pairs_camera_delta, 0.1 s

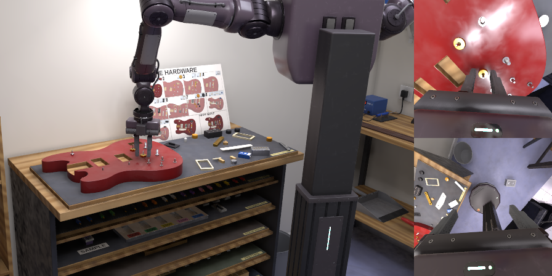R 494 -338 1908, -6 95 32, 94 16 -29, 110. L -221 51 1785, -4 95 32, 100 7 -5, 30. Base. Camera 714, 5 -94 -32

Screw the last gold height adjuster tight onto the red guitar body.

R: position x=+0 y=+0 z=+0 | L: position x=+0 y=+0 z=+0 rotation rx=+1.3 ry=-25.5 rz=-8.8
